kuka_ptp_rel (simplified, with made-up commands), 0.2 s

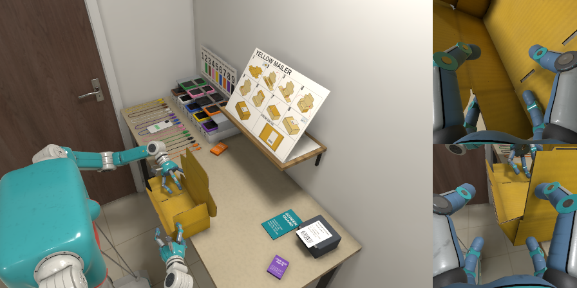R joints 8 45 -8 127 -77 56 -95, 361 -153 938, 19 95 -24, 70 -30 -65, 91, tips 0 -52 123, 52 0 123, 0 52 123, -52 0 123. L joints 35 31 -20 99 -94 69 -150, 494 88 900, 15 -87 -47, -97 -3 -25, 76, tips 0 45 123, 45 0 123, 0 -44 123, -45 0 123. Torso joints 389. Base. Camera 242 -761 1900, 35 67 -65, 89 -46 0

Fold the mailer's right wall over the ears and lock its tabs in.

R: PTP_REL {A1 4.41, A2 3.91, A3 -2.98, A4 3.39, A5 -7.64, A6 0.41, A7 9.07}
R: GRIP(90.7)
R: SET_index({index_x 0.9, index_y 0.0, index_z 0.9})
L: GRIP(60.6)
